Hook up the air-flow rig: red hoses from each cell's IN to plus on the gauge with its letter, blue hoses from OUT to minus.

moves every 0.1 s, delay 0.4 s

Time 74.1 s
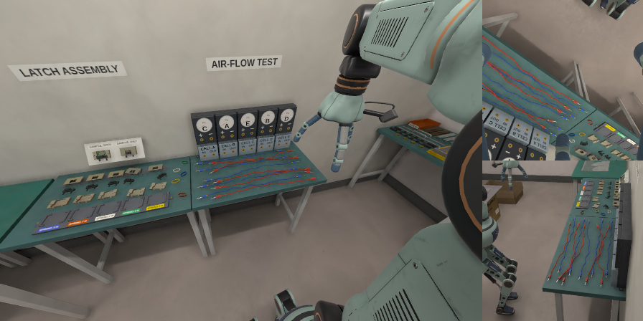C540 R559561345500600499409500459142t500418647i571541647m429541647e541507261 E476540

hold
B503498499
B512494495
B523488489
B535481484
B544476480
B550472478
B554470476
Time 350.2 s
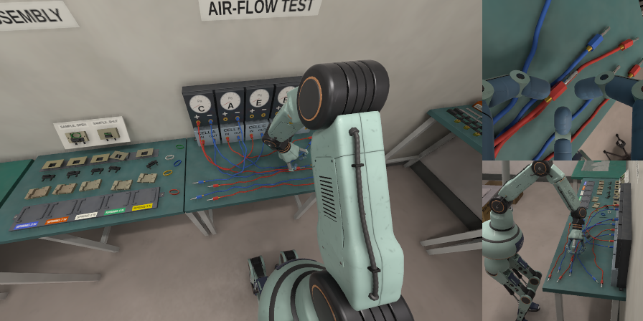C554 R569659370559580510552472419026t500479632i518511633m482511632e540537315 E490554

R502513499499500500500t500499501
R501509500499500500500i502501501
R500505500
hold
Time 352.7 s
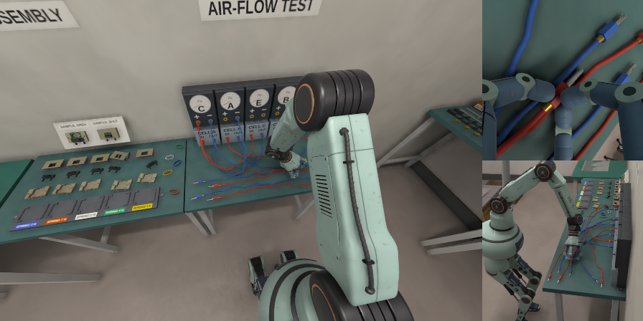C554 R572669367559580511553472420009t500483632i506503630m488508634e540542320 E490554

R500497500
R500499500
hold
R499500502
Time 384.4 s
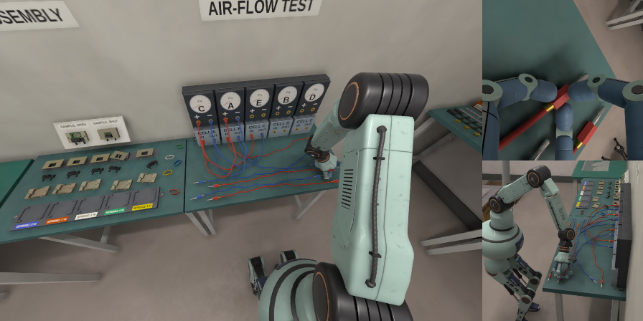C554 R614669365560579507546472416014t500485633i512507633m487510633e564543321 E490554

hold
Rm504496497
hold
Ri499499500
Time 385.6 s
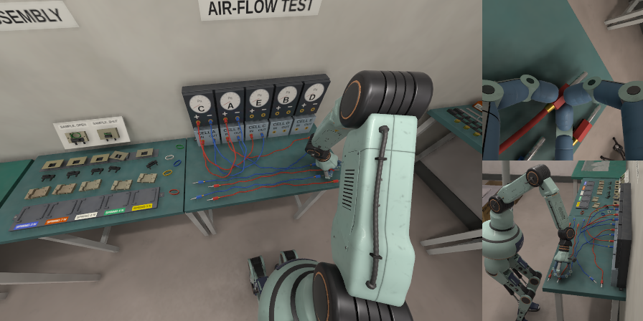C554 R614666365561579506546472416010t500487632i509505631m488509633e563542320 E490554

hold
hold
hold
hold
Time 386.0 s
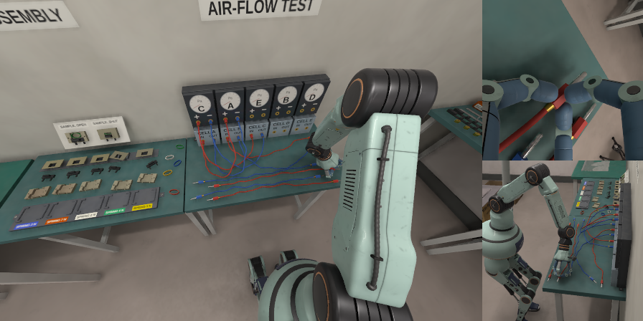C554 R614665365561579506546472416011t500486633i510506632m487509633e563541319 E490554

R500490500501499500500t500504497i498498499m506494495
R498481500502498499500t500505496i497497498m507494494
R493477502502494498500
R486479505502489497500i497498499
R481482509502485497500i498499500m507493494
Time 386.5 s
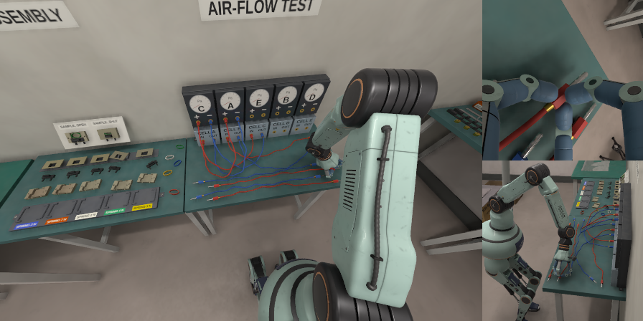C554 R614665365561579506546472416011t500486633i509506632m487509633e563541319 E490554

R478486510502483497500
R477489510502482497500
R477491510502482498500
R478493510501483498500
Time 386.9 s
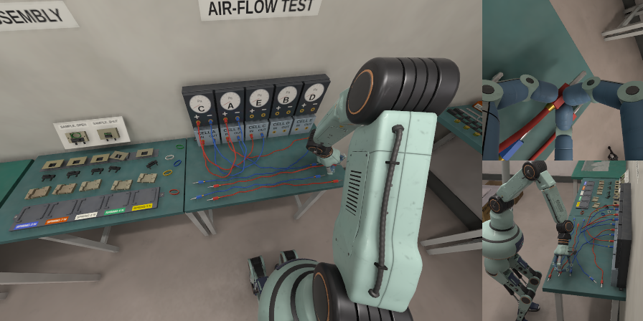C554 R611656366562577514553473419009t500486632i508504631m488509633e560534314 E490554

R478494510501483499500t500506496i499500500m507492493
R478494510502482499500
R478495510502482499500m508492492
R478497510501482500500i500501501
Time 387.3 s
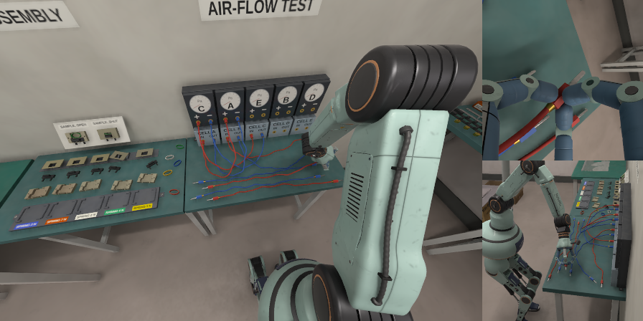C554 R601651371559574532571472435009t500486632i508504631m488509633e556529309 E490554

R478498511500482501500
R478499511500482501500
R478500511500482501500
R478502511500482501500
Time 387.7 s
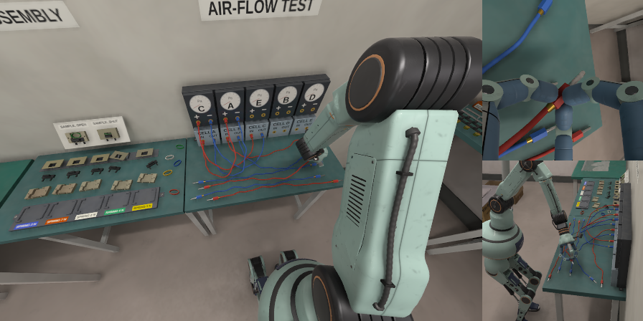C554 R591649375550572548584471455009t500486632i508504631m488509633e554526306 E490554

R477503511500482501500i500500501m508491492
R477504511499482501500t500507495i499499500m509491491
R477505511499482500500t500508495i498499499m510490490
R476507512499482500500i497498499
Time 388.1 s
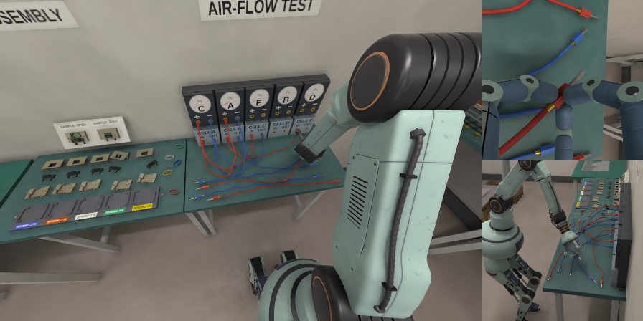C554 R581648380536572559593472479010t500486632i508505631m488509633e553525305 E490554

R476508513498482500500t500507495i499499500
R476508514498482500500t500506496i500500501m508491492
R476508517498482499500t500507495i499499500m508491491
R475510521499481498500t500506496i500500501m508491492
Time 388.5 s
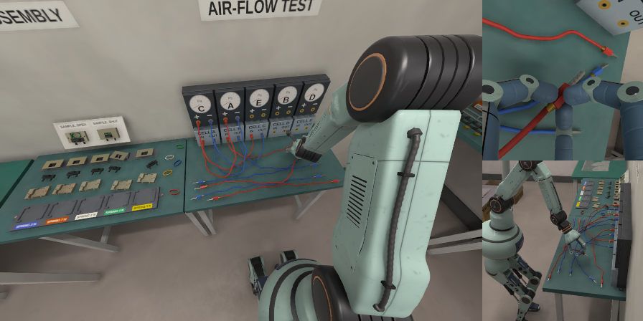C554 R571650385519573566596471504010t500486632i508505631m488509633e553526306 E490554

R477511524499483498500t500507495i499499500m509490490
R482510527500485498500t500506496i500500501m508491492
R488508530502488498500t500507495i499499500m509490491
R493507526503493498500t500508495i498499500m510490490
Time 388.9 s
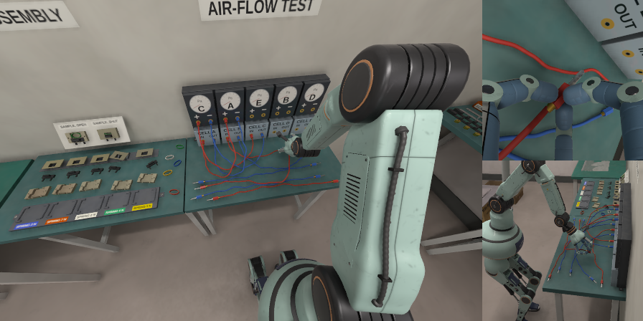C554 R560653391503575566591470530009t500486632i508505631m488509633e553530310 E490554

R496505519502497499500i498499499
R498502510501499500500t500507495i500500501m508491491
Rt500506496m507492493
hold
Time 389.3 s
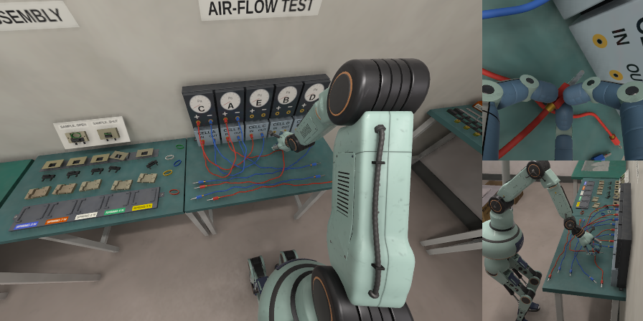C554 R553658403491575566581467549009t500486632i508505631m488509633e553537316 E490554

Rm508491492
R500501500
R499501504501499500500
R498502508502498501500
